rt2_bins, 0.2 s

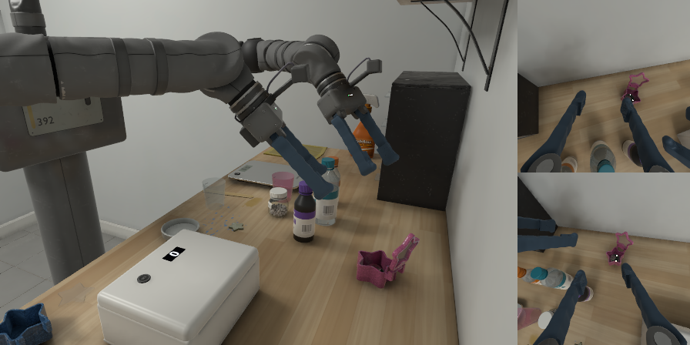R 705 94 168, 58 33 -74, 49 -87 0, 70. L 767 239 169, 65 -17 -74, -25 -97 0, 70. Camera 920 -419 385, -51 78 -35, 84 55 0

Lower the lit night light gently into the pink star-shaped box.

1 128 128 128 128 128 128 111 128 128 128 128 128 128 110
